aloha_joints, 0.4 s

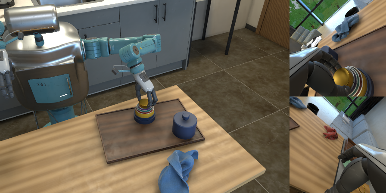R joints 151 36 -80 118 99 -100 83, 459 -111 249, 0 0 -100, 100 0 0, 96, tips 15 -12 123, 21 106 124, 4 106 125. L joints 126 79 -85 124 68 -94 69, 528 396 101, 0 0 -100, -87 -48 0, 42, tips 16 -17 124, 22 -75 125, 4 -74 125. Torso joints 99. Base. Camera 1355 116 823, -74 25 -62, 31 95 1
[2.191, 1.383, -1.479, 2.156, 1.190, -1.634, 1.205, 0.44, 0.016, -0.017, 0.124, 0.022, -0.075, 0.125, 0.004, -0.074, 0.125, 2.638, 0.629, -1.388, 2.067, 1.725, -1.739, 1.456, 1.00, 0.015, -0.012, 0.123, 0.021, 0.106, 0.124, 0.004, 0.106, 0.125, 0.099, 0.000, 0.000, 0.000]

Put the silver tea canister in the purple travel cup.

[2.185, 1.386, -1.482, 2.158, 1.185, -1.627, 1.207, 0.28, 0.016, -0.027, 0.123, 0.021, -0.068, 0.125, 0.004, -0.070, 0.125, 2.638, 0.629, -1.388, 2.067, 1.725, -1.739, 1.456, 1.00, 0.015, -0.012, 0.123, 0.021, 0.106, 0.124, 0.004, 0.106, 0.125, 0.099, 0.000, 0.000, 0.000]
